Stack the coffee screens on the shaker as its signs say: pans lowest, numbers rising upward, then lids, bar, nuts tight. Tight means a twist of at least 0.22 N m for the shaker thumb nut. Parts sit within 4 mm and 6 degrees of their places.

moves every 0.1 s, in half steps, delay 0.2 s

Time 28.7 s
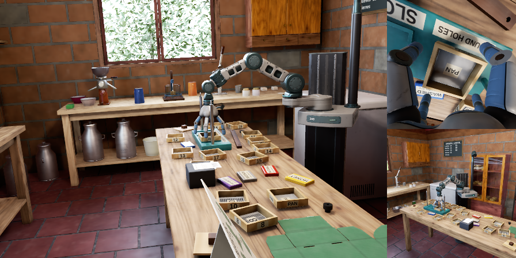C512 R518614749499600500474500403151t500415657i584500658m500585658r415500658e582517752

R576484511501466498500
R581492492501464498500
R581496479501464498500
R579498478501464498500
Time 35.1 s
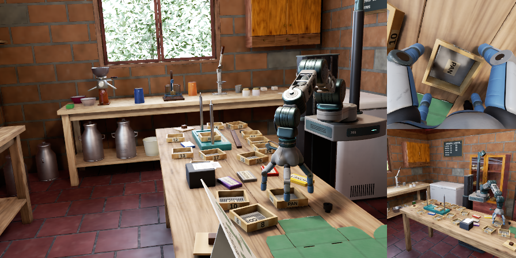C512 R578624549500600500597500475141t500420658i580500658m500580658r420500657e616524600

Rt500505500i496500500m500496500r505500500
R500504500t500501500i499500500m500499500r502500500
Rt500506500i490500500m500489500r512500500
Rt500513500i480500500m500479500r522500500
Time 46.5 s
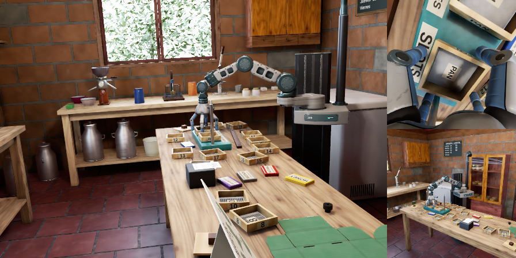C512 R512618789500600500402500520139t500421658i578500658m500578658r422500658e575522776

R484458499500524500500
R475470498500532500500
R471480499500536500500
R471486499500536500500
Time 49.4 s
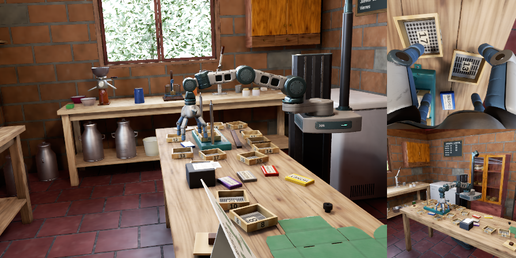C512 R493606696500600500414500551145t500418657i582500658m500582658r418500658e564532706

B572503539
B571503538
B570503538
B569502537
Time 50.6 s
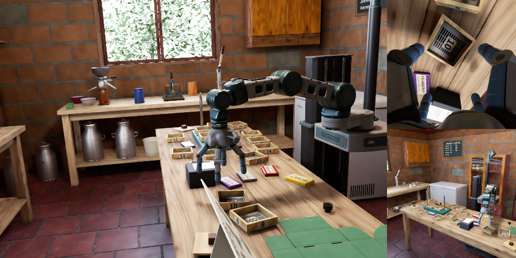C512 R521606555500600500402500520145t500418657i582500658m500582658r418500658e586532587

R499500504 B527501514
B521501511
B514501507
hold
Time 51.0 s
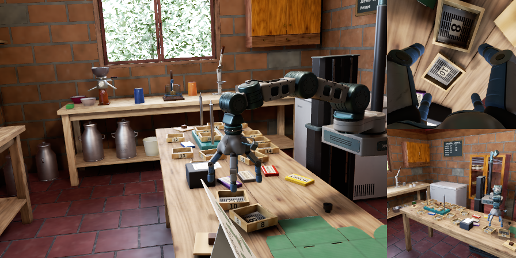C512 R530606534500600500401500515145t500418657i582500658m500582658r418500658e594532567

R499498504
R499498504
hold
hold
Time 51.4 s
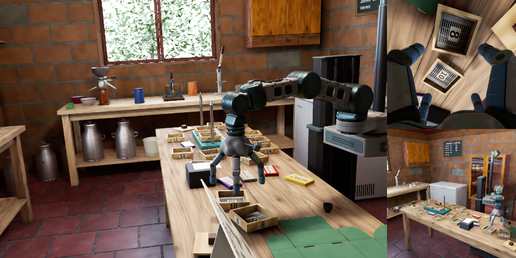C512 R531606532500600500401500514145t500418657i582500658m500582658r418500658e595532563

hold
hold
hold
hold
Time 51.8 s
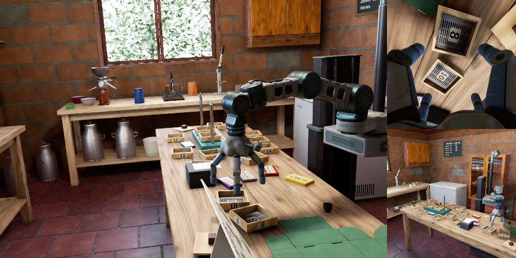C512 R531606531500600500401500514145t500418657i582500658m500582658r418500658e596532563

hold
R504504493500490500500 B500500500
R509508486500480500500
R513512481500472500500
R514514477500466500500
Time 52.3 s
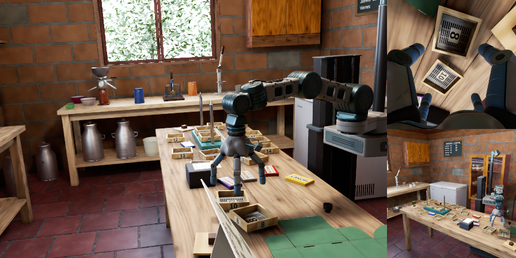C512 R532606530500600500401500511145t500418657i582500658m500582658r418500658e596532563

R515514475500464500500
R515514475500464500500
R514514477500464500500
R516516478500464500500
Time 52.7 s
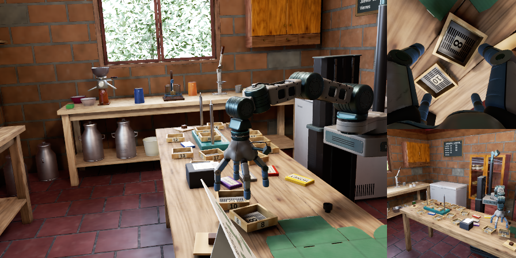C512 R534609526500600500401500488145t500418657i582500658m500582658r418500658e597533560

R516516478500464500500
R515516475500464500500
R515518475500464500500
R514520477500464500500
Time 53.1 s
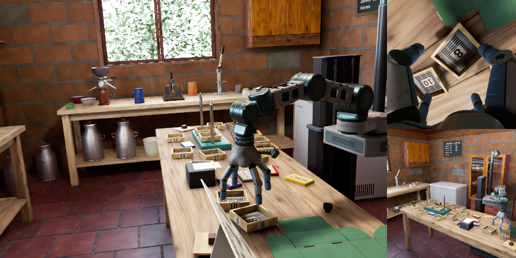C512 R537612521500600500407500463145t500418657i582500658m500582658r418500658e598533558

R514526477500464500500
R513532479499468502500
R509534486499478502500
R505530491500488500500
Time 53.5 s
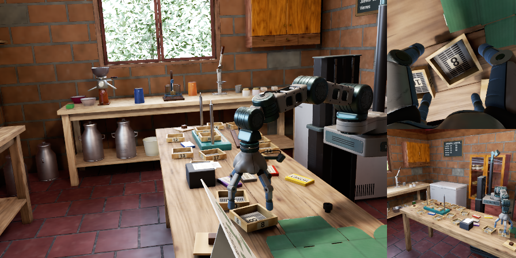C512 R540616516500600500420500440145t500418657i582500658m500582658r418500658e599536555

R501518496
hold
R500500500
hold
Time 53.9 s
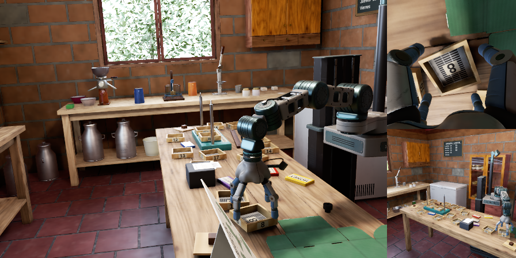C512 R541623514500600500427500431145t500418657i582500658m500582658r418500658e599540554

hold
R500520500t500512500i489500500m500489500r512500500
R500538500
R500540500t500512500i489500500m500489500r512500500
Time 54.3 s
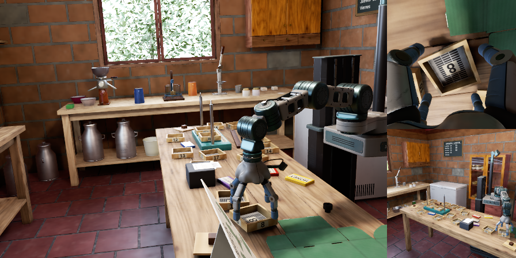C512 R541623514500600500427500431145t500418657i582500658m500582658r418500658e599540554

R500526500t500505500i490500500m500490500r510500500
Rt500505500i496500500m500496500r505500500
R500504500t500501500i501500500m500501500r501500500
Rt500506500i492500500m500492500r509500500
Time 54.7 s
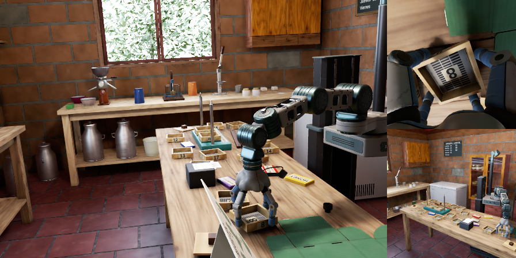C512 R542630514500600500427500431120t500431658i570500658m500570658r431500658e598544553

Rt500513500i481500500m500481500r519500500
Rt500517500i473500499m500473499r526500499
R500498500
R500496500
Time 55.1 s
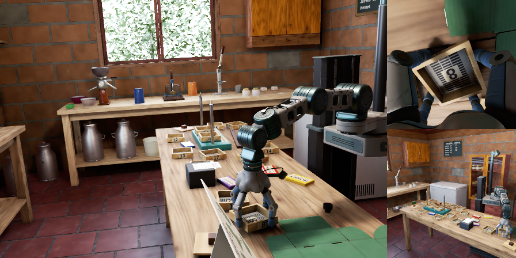C512 R542630514500600500427500432116t500433657i568500658m500568658r433500658e598545553

R500492500
R500486500
R503474503
R508460507500498500500
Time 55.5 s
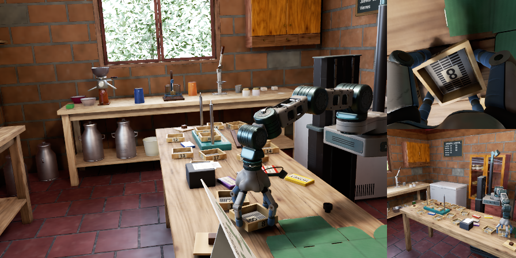C512 R541629514500600500427500431115t500433657i568500658m500567658r434500658e598544553

R522444516500492500500
R540436526500488500500
R558436541500484500500
R576446551500480500500
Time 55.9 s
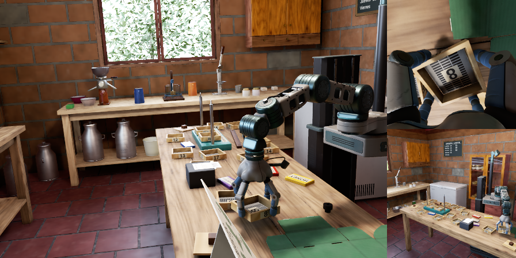C512 R544620516500600500430500429115t500433657i568500658m500567658r434500658e600534554

R586458559501478498500
R589466562503478499500
R591472563503480499500
R591474561503480497500
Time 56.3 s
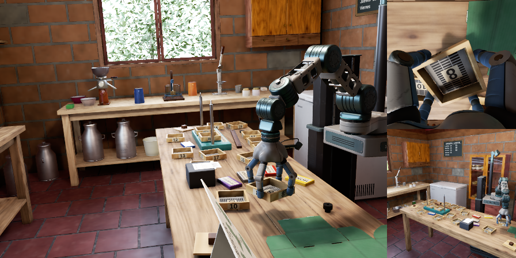C512 R560610526499600499441498420115t500433657i568500658m500567658r434500658e611510560

R584478556503480497500e553446543
R574482549501482498500e548458540
R558488541501486498500e540470531
R543490528503490497500
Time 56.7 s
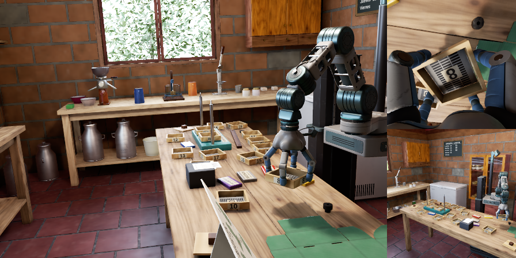C512 R578605538499600500453499412115t500433657i568500658m500567658r434500658e624495568

R526494515503494497500
hold
hold
hold
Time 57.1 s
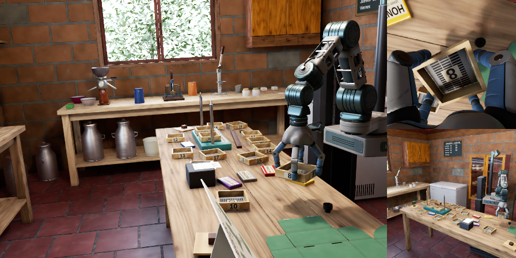C512 R586603543500600500459500409115t500433657i568500658m500567658r434500658e632491573

R500500500
B496500497
B490500493
B482500488
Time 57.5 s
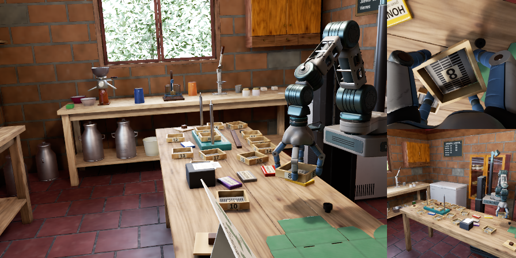C512 R586603543500600500459500409115t500433657i568500658m500567658r434500658e631491573

B475500483
B468501478
B461501474
B455501471
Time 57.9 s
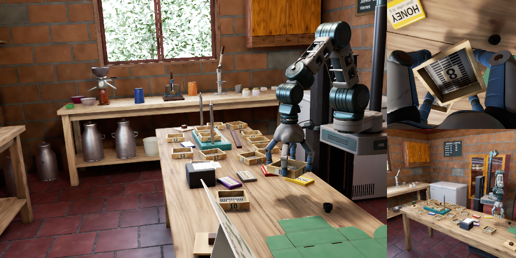C512 R580603555500600500455501411115t500433657i568500658m500567658r434500658e627491581

R499498504 B450501468
B445502462
B440502458
B436502456
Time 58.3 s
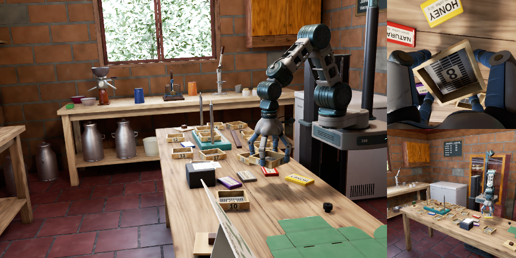C512 R567603585500600500446501416115t500433657i568500658m500567658r434500658e618491605

B433503455
B431503452
B430503452
B429503452
